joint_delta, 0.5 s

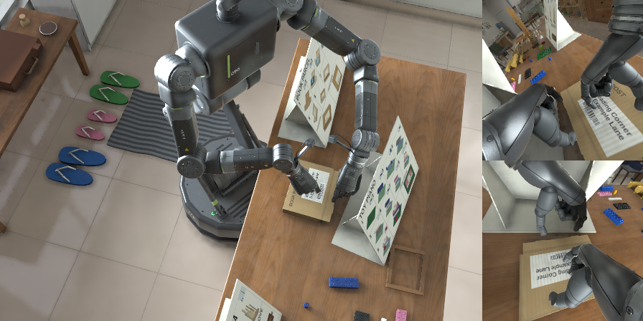R joints 20 13 -48 98 15 -71 62, 399 28 54, -20 40 -90, 97 -3 -23, 47, tips 15 5 123, 15 90 124, 6 44 75, -10 40 66, -22 39 60. L joints 56 31 -77 77 83 -44 -20, 495 65 85, -12 -8 -99, -53 85 0, 47, tips 15 -4 123, 15 -89 124, 6 -44 74, -10 -40 66, -22 -39 60. Torso joints 366. Base. Camera 885 -711 1754, -37 31 -88, 65 76 0

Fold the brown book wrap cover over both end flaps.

R500499501495505499499501t500500500i499501500m500500499l500500500 L484487503469507512470500t500500500i500500500m500500499r500500499l500500500 B500500500
